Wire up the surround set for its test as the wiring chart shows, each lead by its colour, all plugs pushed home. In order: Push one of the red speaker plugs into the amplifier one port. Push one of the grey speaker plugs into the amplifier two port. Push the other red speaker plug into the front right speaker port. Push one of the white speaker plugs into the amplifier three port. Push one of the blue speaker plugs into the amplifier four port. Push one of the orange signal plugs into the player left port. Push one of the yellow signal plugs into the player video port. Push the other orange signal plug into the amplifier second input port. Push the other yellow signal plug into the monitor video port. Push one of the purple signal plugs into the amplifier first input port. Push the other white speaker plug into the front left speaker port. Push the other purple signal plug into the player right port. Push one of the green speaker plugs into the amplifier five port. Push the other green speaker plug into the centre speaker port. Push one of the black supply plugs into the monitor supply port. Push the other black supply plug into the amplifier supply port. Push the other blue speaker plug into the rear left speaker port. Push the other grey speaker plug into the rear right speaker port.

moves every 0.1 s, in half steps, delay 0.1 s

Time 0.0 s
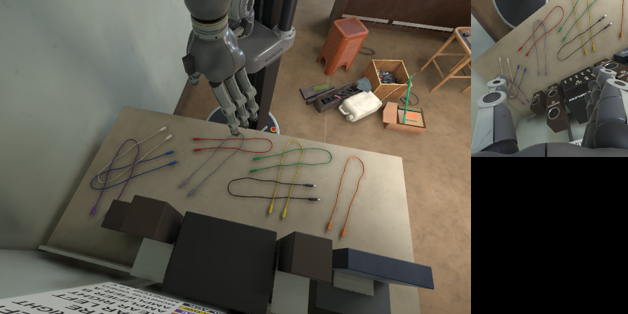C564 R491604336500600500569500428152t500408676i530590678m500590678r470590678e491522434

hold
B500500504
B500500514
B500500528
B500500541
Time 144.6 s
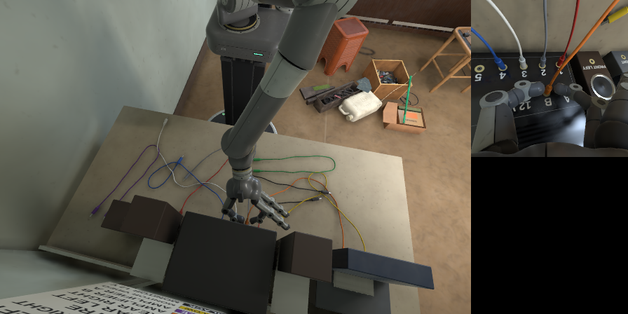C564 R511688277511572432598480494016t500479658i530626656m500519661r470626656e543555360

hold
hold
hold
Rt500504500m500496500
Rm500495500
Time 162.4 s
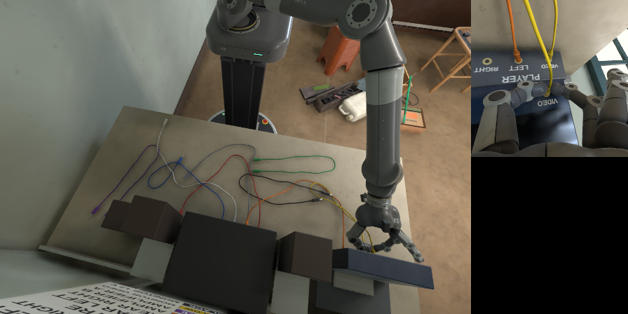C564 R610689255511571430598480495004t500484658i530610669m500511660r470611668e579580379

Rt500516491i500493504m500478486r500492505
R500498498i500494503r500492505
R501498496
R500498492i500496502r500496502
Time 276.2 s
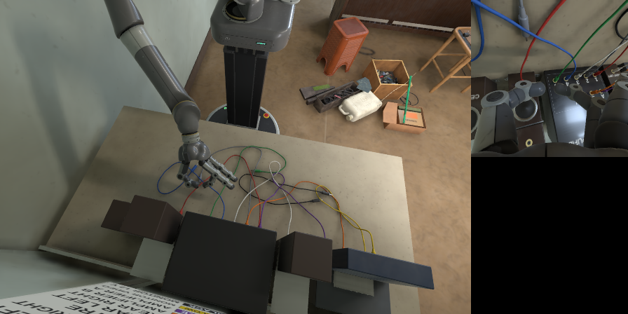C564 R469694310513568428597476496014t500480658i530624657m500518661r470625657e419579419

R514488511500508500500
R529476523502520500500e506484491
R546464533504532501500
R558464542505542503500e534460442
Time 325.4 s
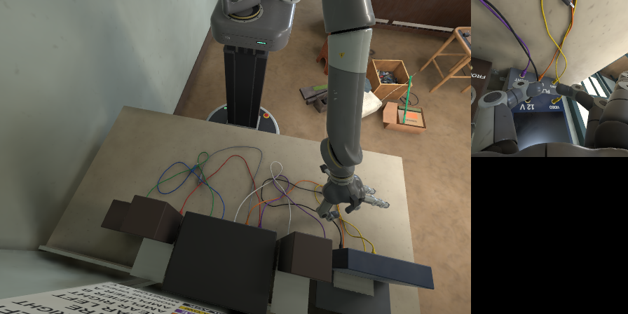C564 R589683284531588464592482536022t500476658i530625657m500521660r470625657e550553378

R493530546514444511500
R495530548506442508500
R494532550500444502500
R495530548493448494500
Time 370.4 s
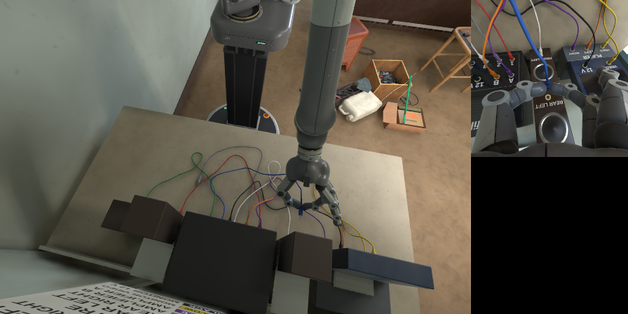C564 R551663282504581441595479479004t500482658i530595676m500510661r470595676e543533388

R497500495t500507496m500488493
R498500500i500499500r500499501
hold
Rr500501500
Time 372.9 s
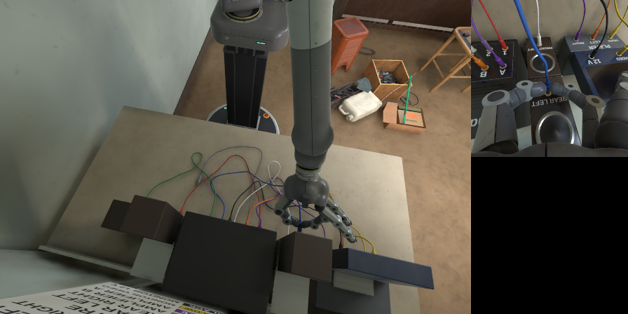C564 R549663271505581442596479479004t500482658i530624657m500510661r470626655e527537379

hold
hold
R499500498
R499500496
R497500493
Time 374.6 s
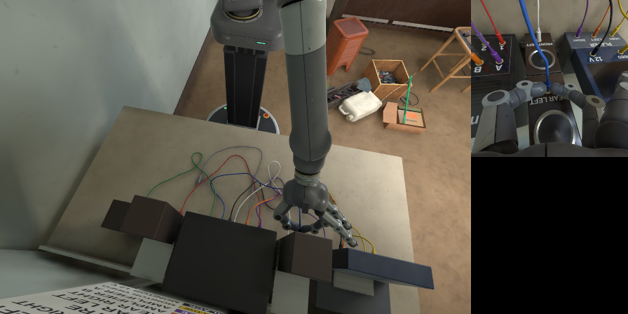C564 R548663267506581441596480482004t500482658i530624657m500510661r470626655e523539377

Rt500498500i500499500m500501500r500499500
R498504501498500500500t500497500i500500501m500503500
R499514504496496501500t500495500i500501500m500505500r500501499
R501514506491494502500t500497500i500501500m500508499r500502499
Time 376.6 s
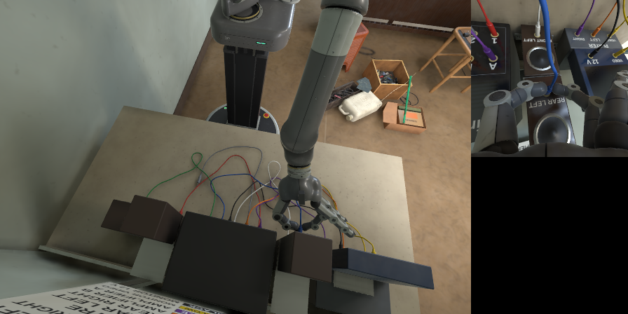C564 R548665269511570430598480495007t500484658i530622660m500514661r470625657e556547385

Rt500505496i500499500m500490494r500496504
Rt500509493i500496503m500483489r500493506
Rt500511493i500493505m500481488r500491507
Rt500512493i500494504m500481489r500490508
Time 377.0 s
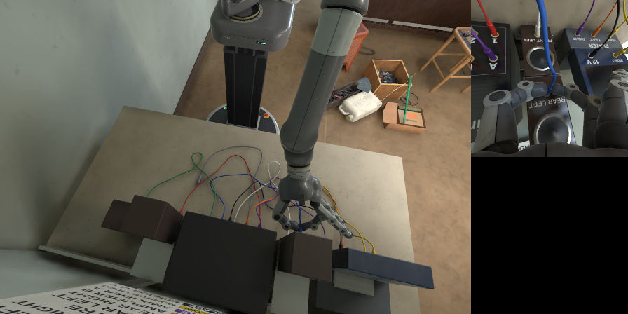C564 R548665269511570430598480495004t500484658i530615665m500512659r470619662e556547385

Rt500513493i500496503m500481489r500493505
Rr500496502
Ri500501499m500481488r500498501
Rt500514492m500480488r500496503
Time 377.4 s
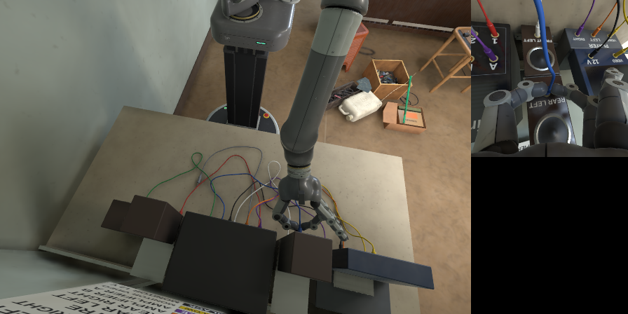C564 R548665269511570430598480495004t500484658i530608670m500511659r470609670e556547385

Rm500479487r500493504
Rt500514491r500495503
Rr500499500
Rt500515491r500498501
R500498498
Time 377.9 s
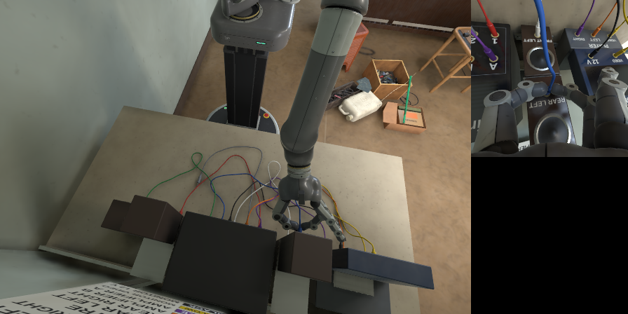C564 R548665269511570430598480495004t500485658i530603673m500511659r470604672e556547385

R499498496i500505497r500496502
R498498491
R497496485
R496496481r500497501
R495496478
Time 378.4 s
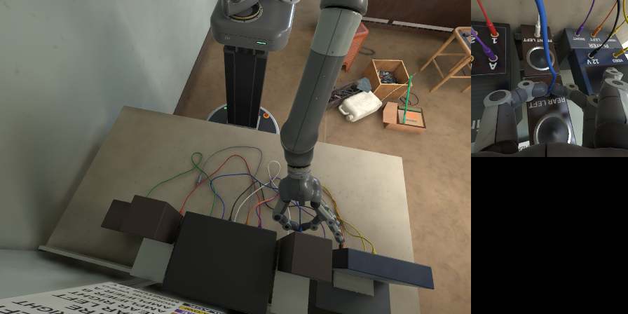C564 R548665268511571430598480495004t500485658i530607671m500511659r470600674e556547385

R495494478
R496494483r500497501
hold
R496494483
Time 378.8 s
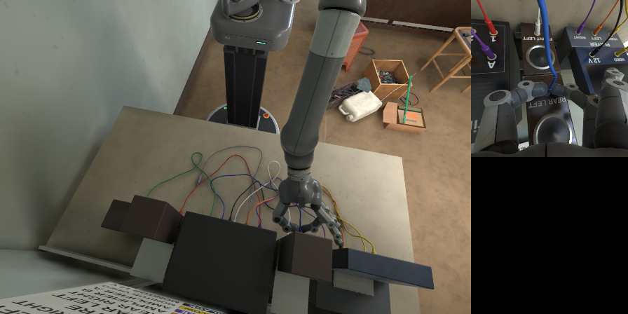C564 R548665267511571430598480495004t500485658i530608670m500512659r470596676e554547384

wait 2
R495496485t500513492i500502499m500481489r500503499
R495496486t500504496i500505496m500492495r500514493
R496498491t500495499i500513490m500505500r500521487
R497498495500500500500t500492500i500513490m500510501r500524484
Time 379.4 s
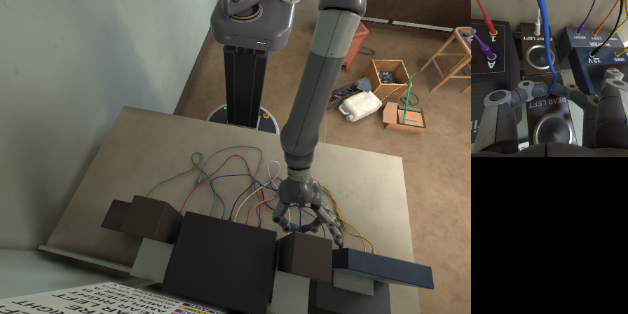C564 R548665267511571430598480495004t500484658i530608670m500512659r470599675e555547384

R498496501t500491501i500512490m500511502
R498494510i500506495m500509502r500510492
R502484517t500497501i500505496m500503501r500505496
R507474524
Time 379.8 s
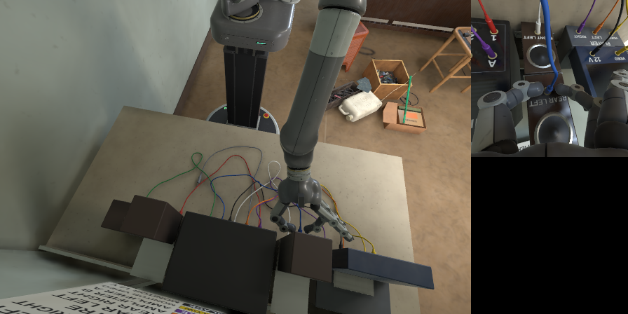C564 R547664267511570430598479495022t500476658i530618663m500522660r470622659e554546384

R507468541t500501500i500505496m500499500e514464538
R503464556i500504496e518460547
R485472564502502500500e510458545
R461484569504504501500i500503497e501462537
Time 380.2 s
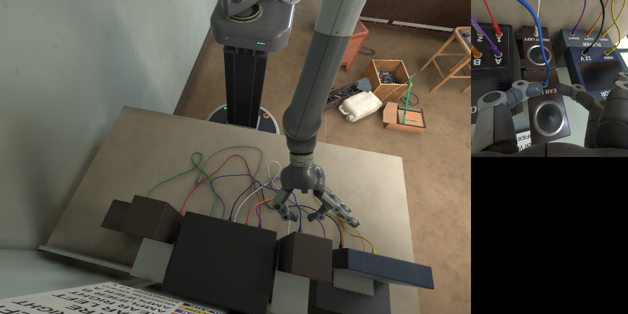C564 R549658276511570430598479495023t500476658i530622659m500522660r470625657e557539392

R431504566505504503500i500505496
R410520561505504503500i500503497
R398532558505504503500i500503497
R396540558506504501500i500501499
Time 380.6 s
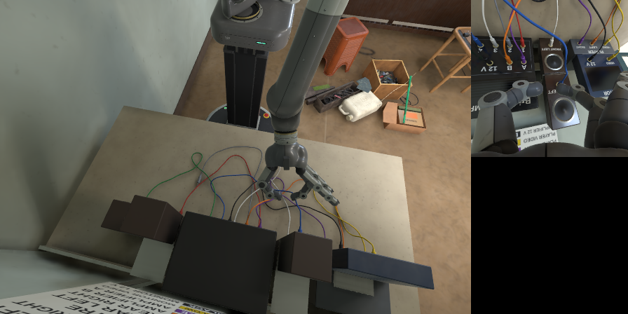C564 R535657290508572432598481492022t500476658i530624658m500522660r470625657e556533397

R396544556506504501500e479516468
R399548554508504502500e478524462
R401552555507504504500
R401552555505504503500
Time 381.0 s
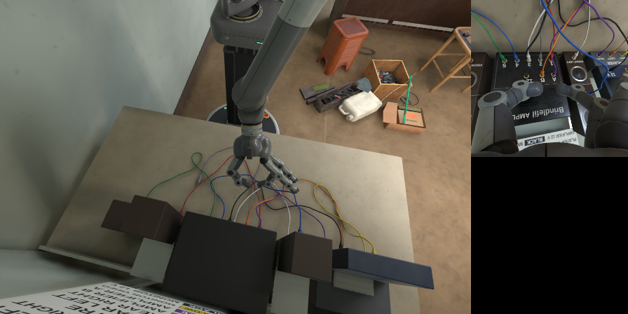C564 R513667303505576435598483488022t500476658i530625656m500522660r470625657e551536390

R401554555506504501500
R403558553506504501500e458548445
R406560552506504501500e458556445
R408562550505504503500
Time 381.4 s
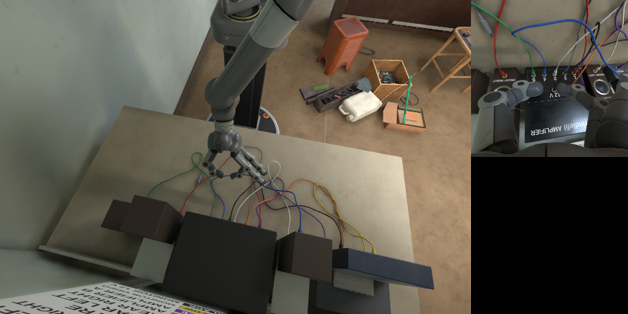C564 R491679315502578438598485485022t500476658i530625656m500522660r470625657e543545379

R415562548505504503500
R422560543504504501500
R441550533504502501500
R455538524e469542476
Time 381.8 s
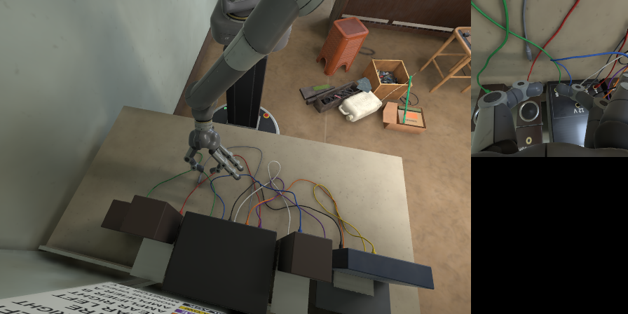C564 R472693325499580441597487482022t500476658i530625656m500522660r470625657e531558368

R474524514502502500500
R486514509
hold
hold
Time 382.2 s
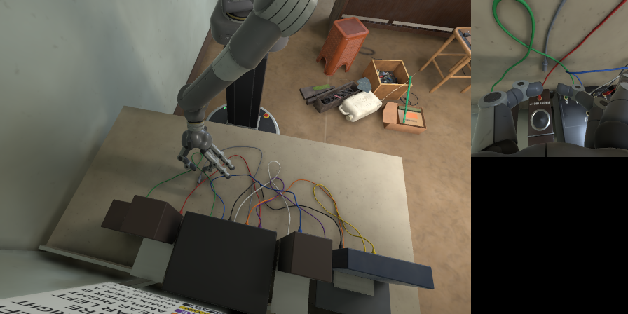C564 R465699329499581442597488481022t500476658i530625657m500522660r470625657e526564364

hold
hold
R499508498
R497520495500502500500
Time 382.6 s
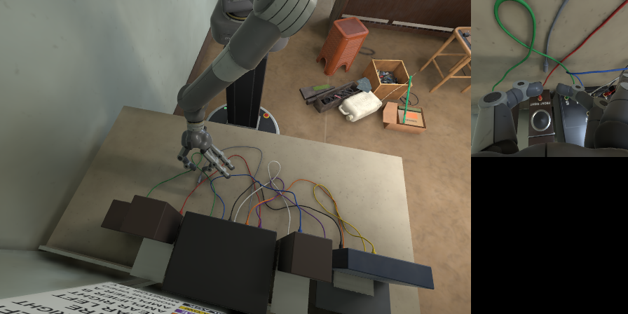C564 R465699329499581442597488480022t500476658i530625657m500522660r470625657e526564364

R496538491500506500500
R497550487500508500500
R496548491
R499540496500502500500
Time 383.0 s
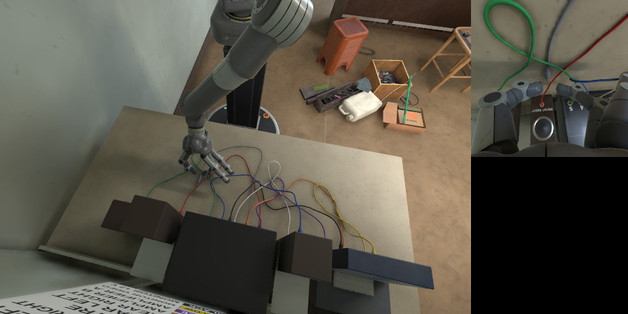C564 R464707327497581442597488477022t500476658i530625657m500522660r470625657e525571362

R499524498e503528495
R500512500e507518497
R500504500e504506499
R500502500e500502500
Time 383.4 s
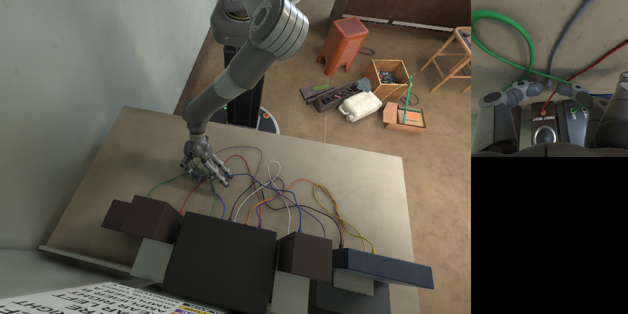C564 R464713326496581442596488476022t500476658i530625657m500522660r470625657e525577361

hold
hold
hold
hold
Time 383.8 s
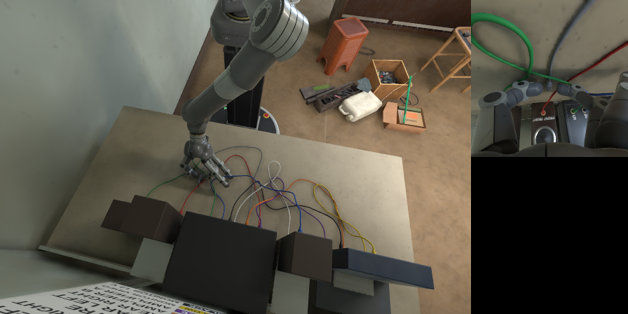C564 R464713326496581442596488476022t500476658i530625657m500522660r470625657e525577361

hold
R500504500500502500500t500505500m500495500
R502506500
R502506500m500495500
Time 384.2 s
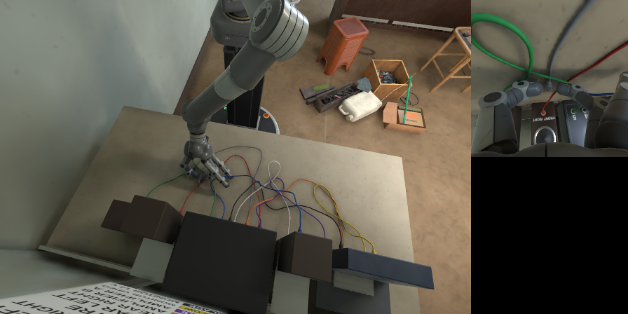C564 R464713326496581442596488475021t500477658i530625657m500521660r470625657e525577361

Rt500503501m500495500
R502504500500500500500t500502501m500495500
Rt500502501m500495500
Rt500503500m500495500
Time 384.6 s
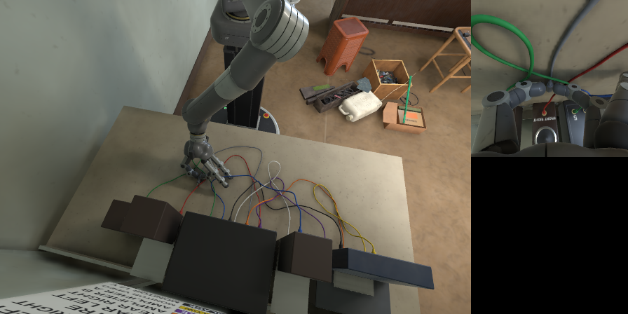C564 R464714326495581442596488475010t500481658i530625657m500515660r470625657e525578361

Rt500504500m500495500
Rt500504500m500499500
Rt500502499i500499501m500495497
Rt500503498i500495504m500492496r500497502
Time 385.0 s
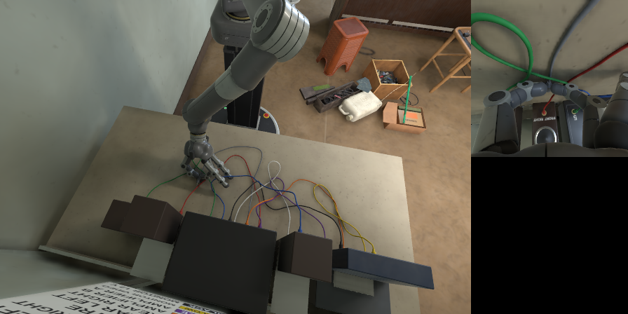C564 R464714326495581442596488475005t500484658i530625657m500512661r470625657e525578361

Rt500504498i500494505r500496504
Rt500504498i500493506m500491496r500495504
R502502500t500505498i500493506m500490495r500493506
R502500499t500506497i500493505
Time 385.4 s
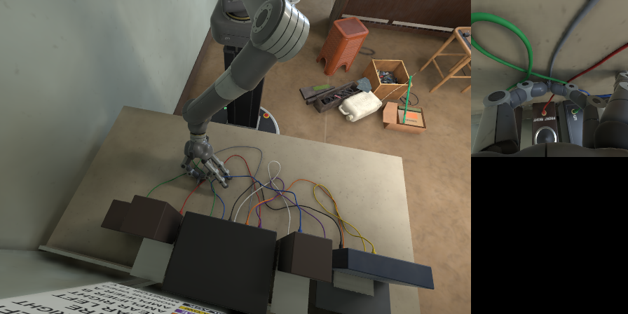C564 R464714326495581442596488475005t500483658i530620661m500511661r470621660e525578361

R501492496i500495504m500489494r500494504
R498486491t500507496i500496503m500488493r500497502
R494480484t500508496i500495504m500487493r500497502
R494476474i500495503m500487492r500493504
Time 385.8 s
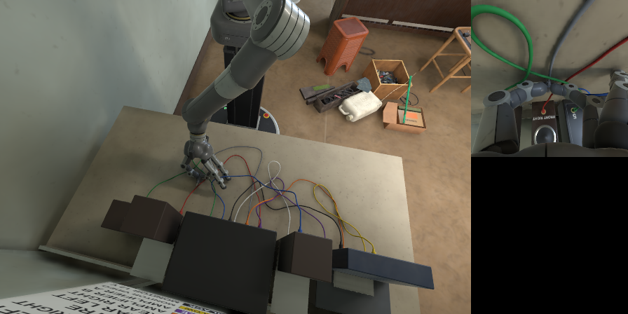C564 R464712325495581442596488475004t500483658i530615665m500511661r470614666e525576361

R493470468t500507496i500494504m500488493r500492505
R491466467i500494504r500492505
R491460467i500492505r500492505
R492458471r500492505
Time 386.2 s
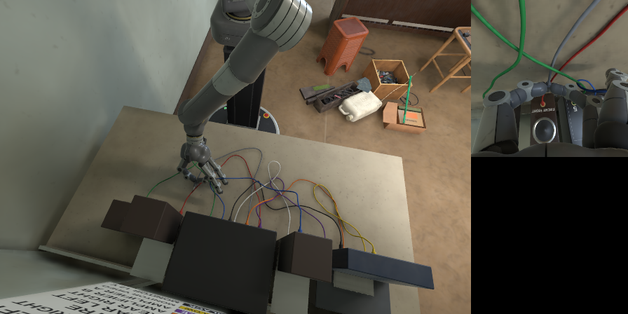C564 R462706319495581442596488475004t500483658i530608670m500511661r470607670e525570362

R494468480
R496482489i500497501r500495502
hold
Ri500497501
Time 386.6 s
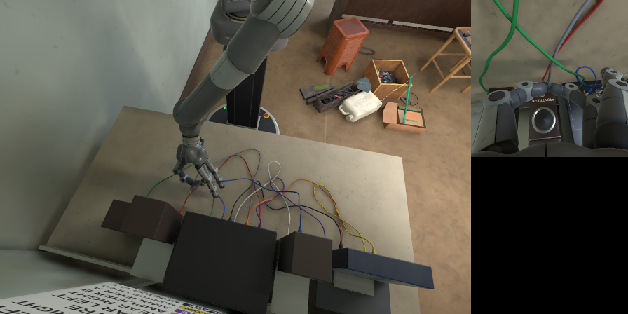C564 R461699314495581442596488475004t500483658i530601674m500511661r470599675e524565364

Ri500496502r500498501
Ri500495502r500498501
hold
R497498503
R492496508
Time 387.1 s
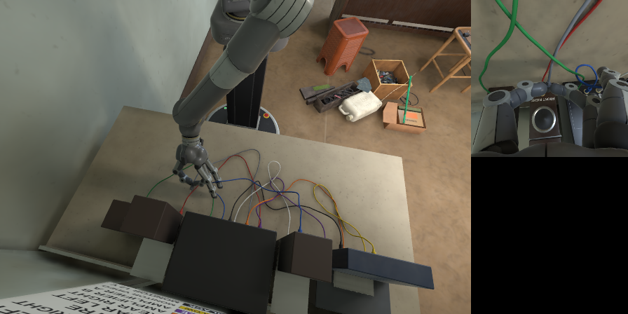C564 R461699314495581442596488475004t500483658i530595676m500511661r470595676e524565364

R484494517
R478492524e490500498
R476482525
R478472522500500498500
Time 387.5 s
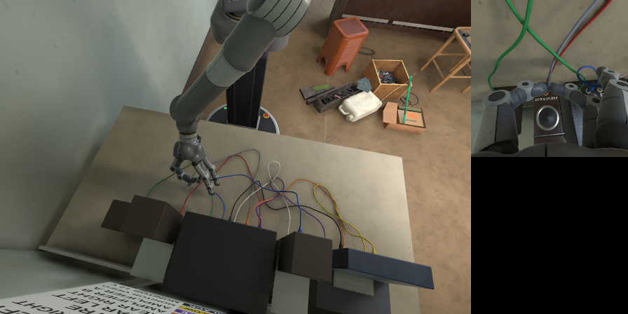C564 R458698318495581442596488475004t500483658i530595676m500511661r470595676e523564364

R487456511499498496500
R493440504499498496500
R499430498499498494500t500508496m500487493
R501428494t500507496m500488493e497440530
